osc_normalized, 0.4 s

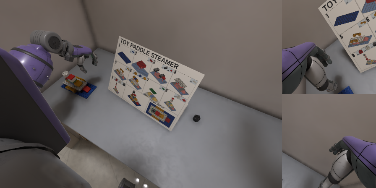R 494 -192 599, 0 0 -100, 100 0 0, 96, tips 15 -12 123, 21 106 124, 4 106 125, -13 107 122. L 416 497 163, 1 4 -100, -100 1 -1, 49, tips 15 -15 124, 23 -79 126, 7 -79 125, -10 -40 66. Base. Head 30 55. Camera 127 36 614, 50 29 -82, 50 -87 0

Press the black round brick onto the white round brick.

[0.000, 0.000, 0.000, 0.000, 0.000, 0.000, -1.00, 0.000, 0.000, 0.000, 0.000, 0.000, 0.000, 0.000, 0.000, 0.000, 0.000, 0.000, 0.000, 0.015, -0.697, 0.040, 0.032, -0.014, -0.076, -0.02, 0.000, 0.000, 0.000, 0.000, 0.000, 0.000, 0.000, 0.000, 0.000, 0.000, 0.000, 0.000, 0.000, 0.000, 0.000, 0.000, 0.000]
